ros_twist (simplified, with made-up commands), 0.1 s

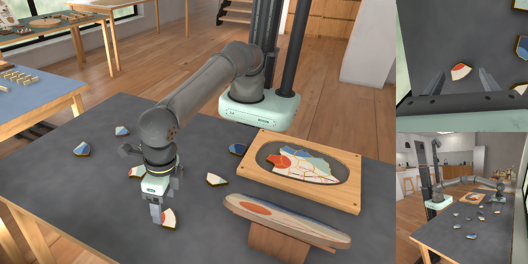R 755 34 829, -1 0 -100, -98 -21 1, 74. Base. Camera 1115 302 1339, -74 -37 -56, -46 89 1

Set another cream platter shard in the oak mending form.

twist: {linear: {x: 0.000, y: 0.000, z: 0.000}, angular: {x: 0.00, y: 0.00, z: 0.00}}
gripper: {position: 0.074}
cmd_vel: {linear: {x: 0.000, y: 0.000}, angular: {z: 0.00}}
